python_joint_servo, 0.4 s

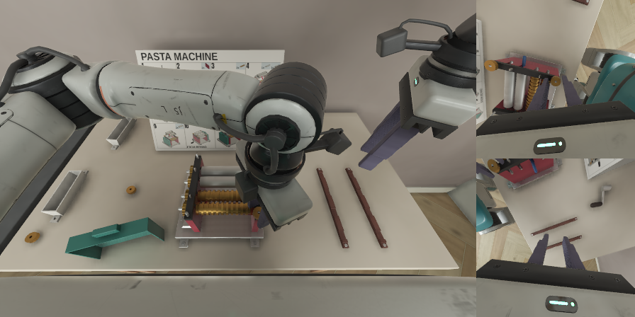R joints 127 63 -108 122 111 -94 -5, 360 -269 218, 0 -1 -100, 88 -48 0, 37. L joints 90 4 -82 115 -87 97 -135, 268 -42 141, 0 0 -100, -92 -40 0, 35. Torso joints 383. Base. Head 0 53. Camera 144 0 494, 60 0 -80, 0 -100 0
right.servo_j([2.212, 1.097, -1.891, 2.123, 1.942, -1.647, -0.083])
right.gripper.move(0.037)
left.servo_j([1.565, 0.063, -1.427, 2.011, -1.510, 1.701, -2.353])
left.gripper.move(0.035)
torso.move(0.383)
base.move(0.000, 0.000, 0.000)
head.move(0.000, 0.927)

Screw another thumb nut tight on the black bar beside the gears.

left.servo_j([1.596, 0.064, -1.388, 2.002, -1.466, 1.725, -2.349])
left.gripper.move(0.045)
head.move(-0.002, 0.926)
